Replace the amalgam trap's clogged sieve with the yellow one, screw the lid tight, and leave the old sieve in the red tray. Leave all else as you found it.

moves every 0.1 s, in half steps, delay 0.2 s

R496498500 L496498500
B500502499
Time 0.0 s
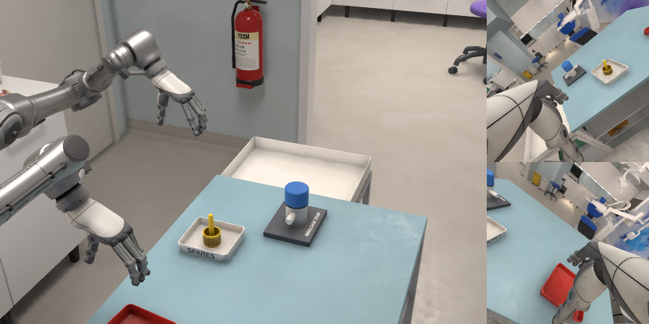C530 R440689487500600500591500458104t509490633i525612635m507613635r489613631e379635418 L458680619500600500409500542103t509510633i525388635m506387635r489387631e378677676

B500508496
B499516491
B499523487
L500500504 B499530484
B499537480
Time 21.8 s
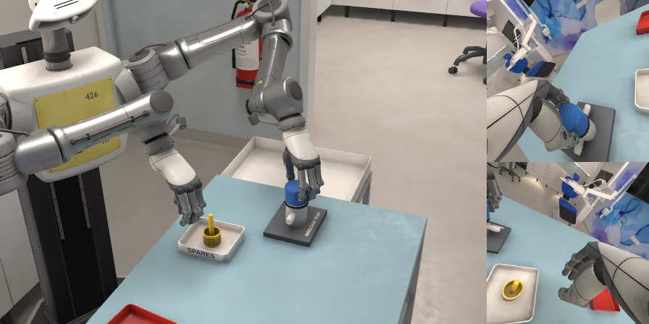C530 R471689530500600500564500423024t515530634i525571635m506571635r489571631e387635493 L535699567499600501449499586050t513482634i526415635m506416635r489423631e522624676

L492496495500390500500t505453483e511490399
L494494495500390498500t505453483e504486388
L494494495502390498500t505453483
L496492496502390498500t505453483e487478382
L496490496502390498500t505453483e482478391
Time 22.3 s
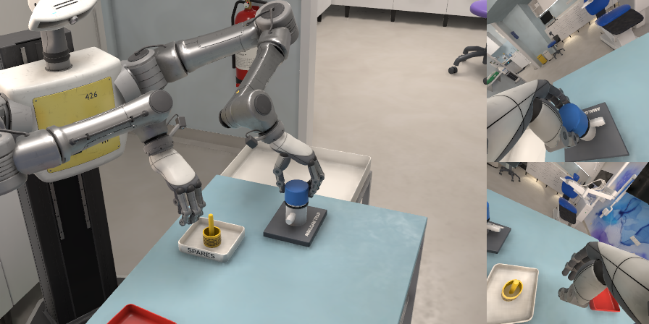C530 R471689530500600500564500423024t515530634i525571635m506571635r489571631e387635493 L534699567499600499400499502050t513482634i526416635m506416635r489423631e525623655

L498490496502390498500t505453483e477484399
L498490496502400498500t504453483e467468410
L498488496500420498500t505453483e460454423
L498490498500434498500t504453483e455452433
L498494500500446498500t504453483e443444430
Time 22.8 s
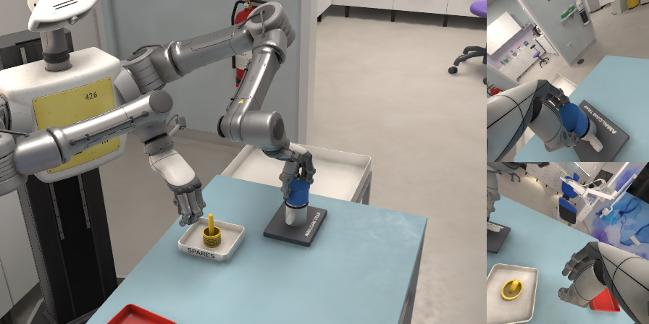C530 R471689530500600500564500423024t515530634i525571635m506571635r489571631e388635493 L534698566499600500442500418050t513482634i526415635m506416635r489423631e519617629

L498492500500470498500t504453483e457460451
Lt504453483e482488478
Lt504453483
Lt504453483m501516495
Lt504453483
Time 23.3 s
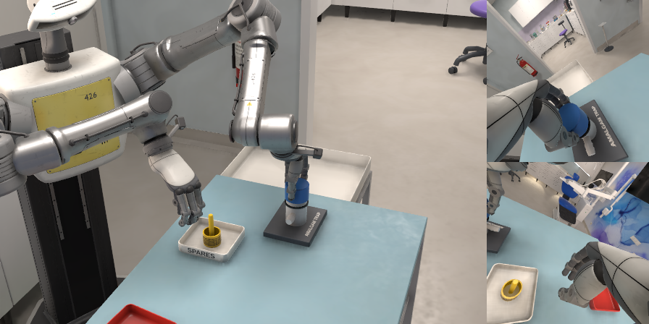C530 R471689530500600500564500423024t515530634i525571635m506571635r489571631e388635493 L534697566500600500470500404050t513482634i526416635m506416635r489423631e509605617

Lt504453483
R506498505500498500500 L498488502t504453483
R519498514500494500500 L498476502t504453483
R541496529498486498500 L509460507t504453483
R564494539496480496500 L525444515t504453483
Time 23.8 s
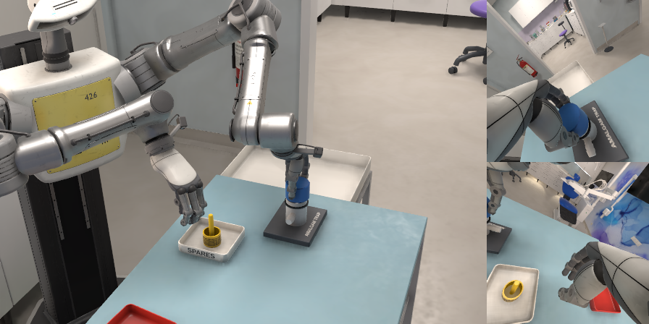C530 R472689530500600500565500424024t515530634i525571635m506571635r489571631e388635494 L534696566500600500470500405050t513482634i526416635m507416635r489423631e509605618

R579494549496476496500 L547454529t504453483i496531492m500515496
R587496556496474496500 L570478544t504453483
R593496556496472496500 L583494549t504453483e519516526
R593494556499472494500 L585500549t505453483e520518522
R589494554499472494500 L583498549t505453483e520522522
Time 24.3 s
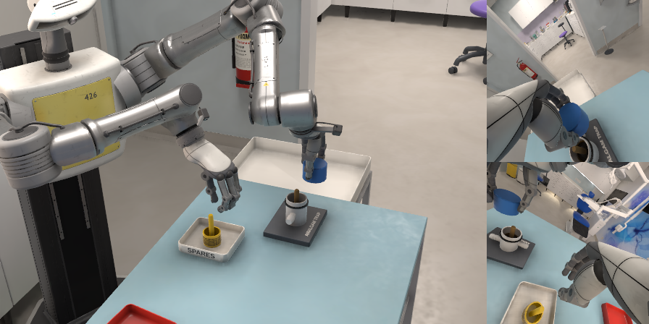C530 R489689541502600498578497437024t515530634i525571635m506571635r489571631e402635502 L544687572500600500470500405049t513482634i527416635m507417635r489423631e511603625

R589494554499472494500 L581498549t505453483e520526518
R589494556499470492500 L577498547t505453483e519526514
R589492556499470492500 L572498544t505453483e517524508
R585498551499474492500 L555496532t505453483
R577508547499476492500 L534498520t505453483
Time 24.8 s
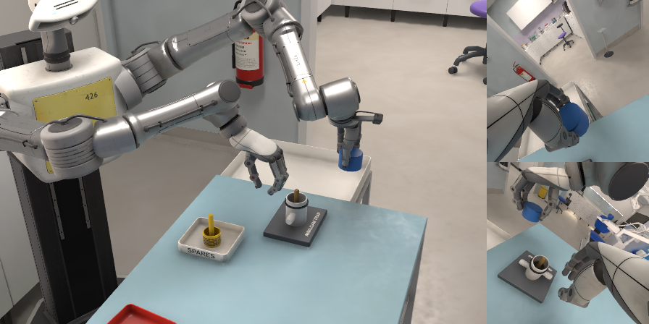C530 R518688557506600497593493463024t515530634i525571635m506571635r489571631e418639516 L570687587499600500470500404049t513482634i527416635m507417635r489423631e516607633

R555518534499482494500 L515498510t505453483
R526524517500490496500 Lt505453483
R507516507 Lt505453483
Lt505453483
R496500500 L496496502t505453483
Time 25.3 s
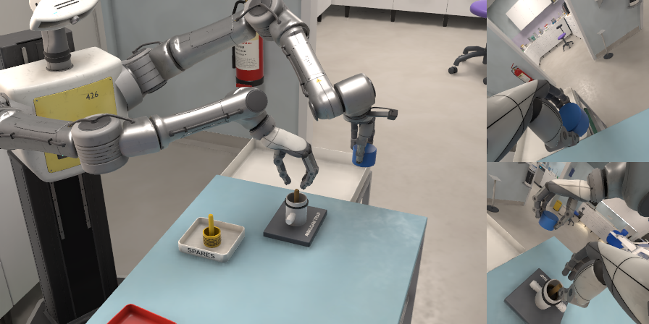C530 R534692567509600498597491479024t515530634i525571635m506571635r489571631e428644529 L577687591500600500470500405049t513482634i527416635m507417635r489423631e518610635

Lt505453483
Lt505453483
R496502500 Lt505453483
R496510500m500499500r500499500 Lt505453483
R496520500t501504500i500497500m500496500r500496500 Lt505453483
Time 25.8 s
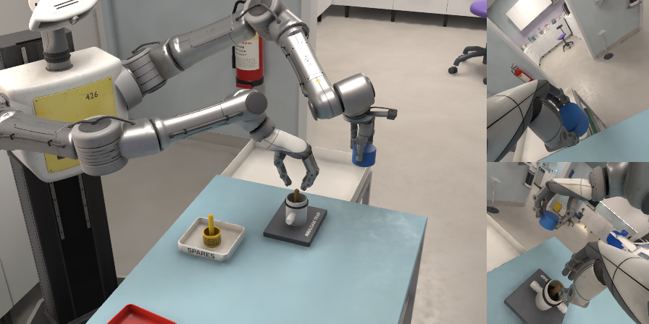C530 R534693567510599498597490479024t515530634i525571635m506571635r489571631e428645529 L577687591500600500470500405049t513482634i527416635m507417635r489423631e518610635

R496530502i500496500m500495500r500495500 Lt505453483
R498528502t501504500i500496500m500495500r500495500 Lt505453483
R498520502t500503500i500496500m500495500r500495500 Lt505453483
R496510502t500503500i500496500m500495500r500495500 Lt505453483
Rt500503500i500496500m500495500r500495500 Lt505453483
